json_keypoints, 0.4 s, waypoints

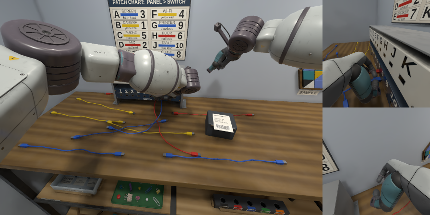R 906 -326 242, 41 35 -84, 64 -76 0, 14, tips 24 34 133, 26 83 136, 9 55 93. L 915 -66 77, 54 -4 -84, -16 -99 -5, 1, tips 23 -41 133, 28 -70 136, 9 -56 79. Base. Head -5 34. Camera 261 -7 459, 83 -7 -56, -9 -100 0
{"right": {"points": [855.8, -368.0, 342.7, 894.4, -313.3, 241.7, 916.6, -339.6, 241.8], "thumb": [24.1, 33.9, 133.0], "index": [25.5, 82.7, 135.5], "middle": [8.6, 54.6, 93.0]}, "left": {"points": [850.1, -60.9, 177.8, 912.8, -76.8, 76.1, 916.3, -55.7, 77.2], "thumb": [23.5, -41.5, 133.1], "index": [27.9, -70.4, 136.1], "middle": [8.9, -56.3, 78.5]}, "base": [0.0, 0.0, 0.000], "head": [-0.086, 0.592]}

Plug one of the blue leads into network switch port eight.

{"right": {"points": [857.4, -368.5, 341.2, 895.9, -313.7, 240.1, 918.1, -340.0, 240.1], "thumb": [24.1, 33.7, 133.0], "index": [25.3, 82.7, 135.5], "middle": [8.6, 54.4, 92.3]}, "left": {"points": [860.9, -62.7, 174.8, 923.8, -78.1, 73.2, 927.0, -58.4, 74.2], "thumb": [27.5, -62.5, 122.1], "index": [31.4, -49.2, 122.0], "middle": [8.9, -56.3, 78.6]}, "head": [-0.085, 0.592]}
